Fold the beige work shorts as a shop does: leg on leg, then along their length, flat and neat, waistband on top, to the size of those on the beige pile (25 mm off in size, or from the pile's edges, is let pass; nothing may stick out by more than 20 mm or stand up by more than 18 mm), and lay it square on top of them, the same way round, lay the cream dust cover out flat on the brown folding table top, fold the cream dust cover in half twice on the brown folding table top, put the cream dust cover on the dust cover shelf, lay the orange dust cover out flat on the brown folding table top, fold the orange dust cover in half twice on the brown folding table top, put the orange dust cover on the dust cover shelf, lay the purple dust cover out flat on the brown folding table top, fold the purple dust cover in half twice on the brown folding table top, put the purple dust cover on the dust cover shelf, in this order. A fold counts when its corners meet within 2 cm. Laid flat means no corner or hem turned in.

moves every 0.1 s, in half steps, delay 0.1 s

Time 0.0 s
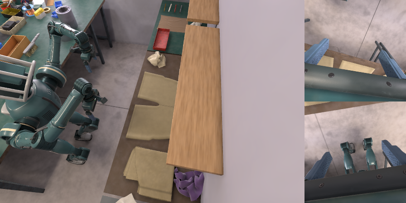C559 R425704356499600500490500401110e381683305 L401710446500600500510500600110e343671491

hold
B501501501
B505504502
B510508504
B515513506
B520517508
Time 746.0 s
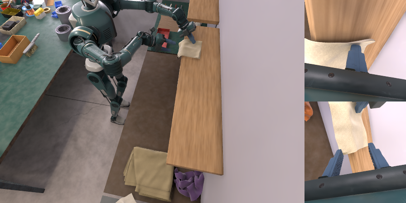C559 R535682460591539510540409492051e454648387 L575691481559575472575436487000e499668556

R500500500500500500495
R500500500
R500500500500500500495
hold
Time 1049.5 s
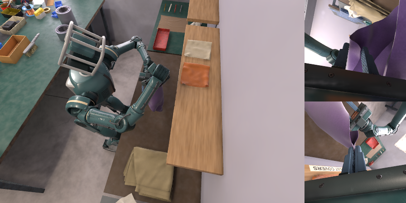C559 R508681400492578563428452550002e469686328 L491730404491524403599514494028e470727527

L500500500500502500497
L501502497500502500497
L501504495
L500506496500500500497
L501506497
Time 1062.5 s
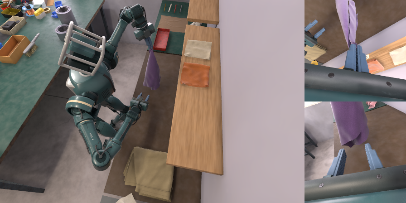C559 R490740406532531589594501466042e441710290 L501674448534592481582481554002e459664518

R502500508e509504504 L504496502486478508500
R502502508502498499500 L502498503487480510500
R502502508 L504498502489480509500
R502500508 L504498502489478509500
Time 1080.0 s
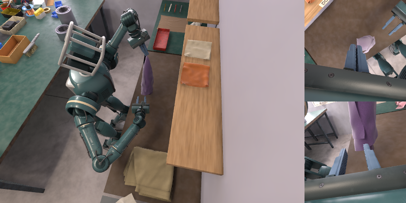C559 R483739399498526597600500502036e434732290 L493671429539591483414529457002e467659503

R478500478500482500500 L469500474500530500500
R477498481500482500500 L469498474500530500500e515506489
R477498481500480500500 L468500472500530500500e537522476
R478498483501480502500 L471500473500528500500e555536463
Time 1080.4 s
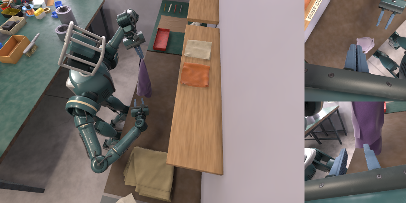C559 R478739394484526595599500516036e433732289 L486671423534590475407529478002e471660501

R480498486503482501500 L474500476498526501500e554538457
R482498489502486499500 L477500481498522501500e547534457
R486500492500490500500 L482500485500516500500e534526462
R490500494500492500500 L487500489501512502500e522516471
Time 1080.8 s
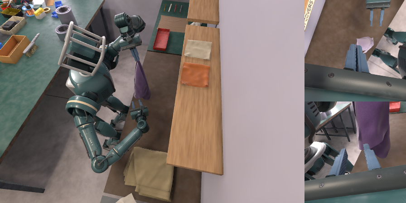C559 R474738391473525593596500528036e434732290 L480671418529590468404529495002e481668492

Le512508484
L499500498500502500500
hold
hold
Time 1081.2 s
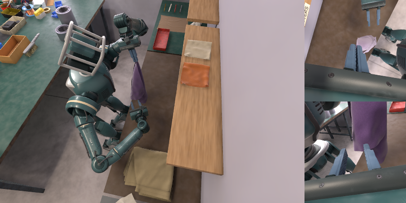C559 R473738391470525592595500531036e434732290 L479671417527590467404529499002e482669490

hold
hold
hold
hold
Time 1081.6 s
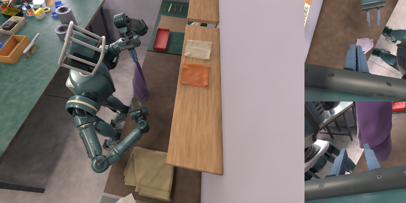C559 R473738391470525592595500531036e434732290 L479671417527590467404529499002e482669490

hold
hold
hold
hold
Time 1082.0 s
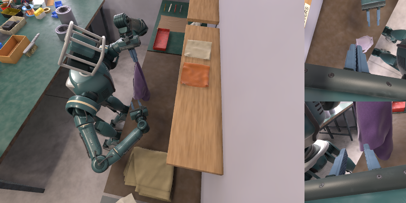C559 R473738391470525592595500531036e434732290 L479671417527590467404529499002e482669490

hold
hold
hold
hold
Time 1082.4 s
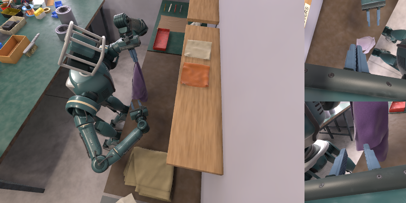C559 R473738391470525592595500531036e434732290 L479671417527590467404529499002e482669490

hold
hold
hold
hold
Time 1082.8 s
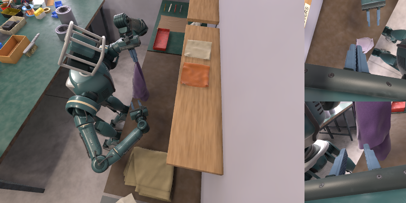C559 R473738391470525592595500531036e434732290 L479671417527590467404529499002e482669490

hold
hold
hold
hold
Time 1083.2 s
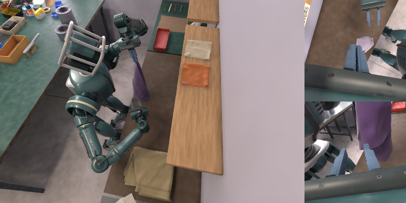C559 R473738391470525592595500531036e434732290 L479671417527590467404529499002e482669490

hold
hold
hold
hold
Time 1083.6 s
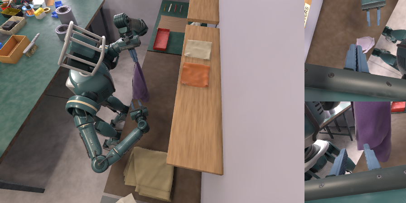C559 R473738391470525592595500531036e434732290 L479671417527590467404529499002e482669490

hold
hold
hold
hold
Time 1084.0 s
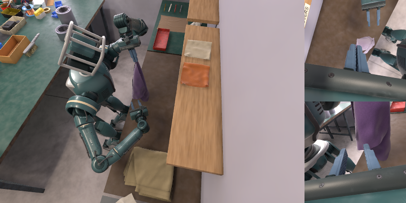C559 R473738391470525592595500531036e434732290 L479671417527590467404529499002e482669490

hold
hold
hold
hold
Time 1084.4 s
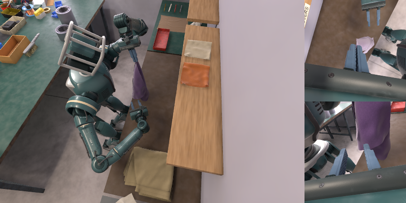C559 R473738391470525592595500531036e434732290 L479671417527590467404529499002e482669490

hold
hold
hold
hold
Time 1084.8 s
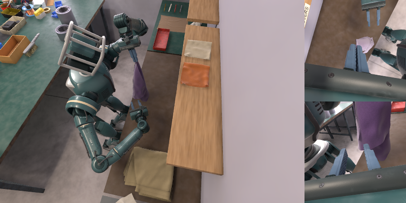C559 R473738391470525592595500531036e434732290 L479671417527590467404529499002e482669490

hold
hold
hold
hold
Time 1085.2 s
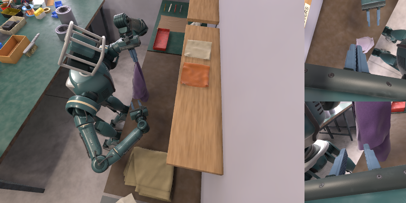C559 R473738391470525592595500531036e434732290 L479671417527590467404529499002e482669490

hold
hold
hold
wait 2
R499500505499500503486
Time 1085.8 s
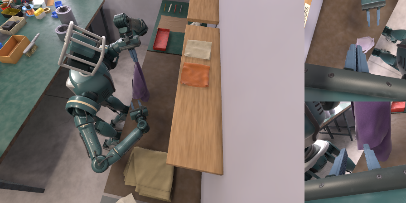C559 R473738391470525592595500531036e434732290 L479671417527590467404529499002e482669490

R495502512497500506500
R491504521496500509500
R487504526497502511500
R488504528496502514500
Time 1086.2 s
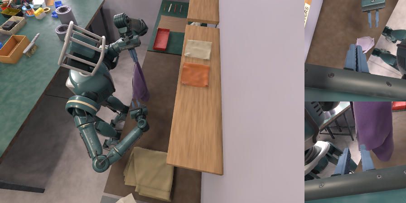C559 R472739394469525592595505530022e436733291 L479671417527590467404529499002e482669490

R490504527496502514500
R490506527495502512500
R487506526495500512500
R489504525497500511500e516496507
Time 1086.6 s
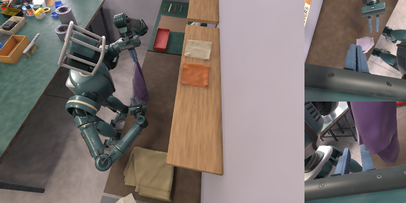C559 R469740400468525591595516529022e439733293 L479671417527590467404529499002e482669490

R493504520498502508500
R495502515498502508500
R494502510
R497500506499500503500
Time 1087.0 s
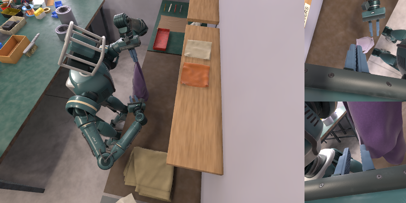C559 R467740404467524591593523528022e441733294 L479671417527590467404529499002e482669490

hold
hold
hold
hold
hold
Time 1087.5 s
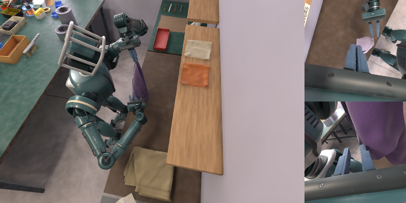C559 R467740404467524591593524528022e441733294 L479671417527590467404529499002e482669490

hold
hold
R503502501
R503504505
R501504509
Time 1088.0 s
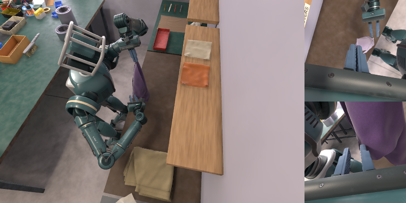C559 R468741405467524591593523528022e441733294 L479671417527590467404529499002e482669490

R499502510
R496502509
R496502509
R495502512
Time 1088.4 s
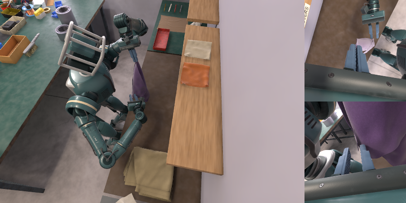C559 R467741407467524591593523528022e442734295 L479671417527590467404529499002e482669490

R494502510
R495502507
R495502507
R497502506
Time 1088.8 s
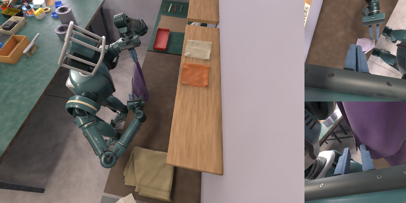C559 R466742409467524591593523528022e443734296 L479671417527590467404529499002e482669490

hold
hold
hold
hold
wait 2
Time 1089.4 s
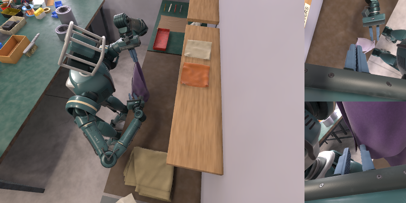C559 R466742409467524591593523528022e443735296 L479671417527590467404529499002e482669490

hold
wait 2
L500500500498494501500
L500502500497488502500
L498500501496484505500e488488511
